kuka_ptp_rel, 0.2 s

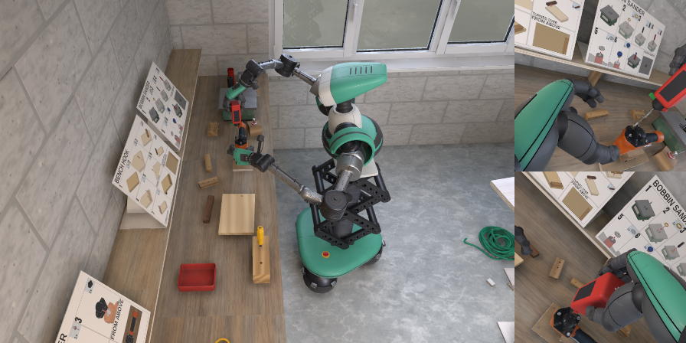R joints 124 30 -81 87 84 -88 48, 557 -56 1175, -2 0 -100, 98 17 -2, 36, tips 15 21 124, 21 71 125, 4 72 126, -12 70 121, -28 68 109. L joints 75 69 -60 116 100 -30 58, 533 96 1073, -2 -91 -42, -100 3 -1, 70, tips 15 -5 124, 24 -89 125, 6 -90 125, -10 -40 66, -22 -39 60. Torso joints 213. Base. Camera 475 1514 2256, 0 -73 -69, -100 3 -3

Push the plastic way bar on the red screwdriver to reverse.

R: PTP_REL {A1 -0.15, A2 2.55, A3 -0.84, A4 3.79, A5 0.54, A6 1.61, A7 1.31}
R: GRIP(20.6)
L: PTP_REL {A1 0.03, A2 -0.07, A3 -0.05, A4 -0.01, A5 -0.15, A6 0.00, A7 0.12}
L: GRIP(69.9)
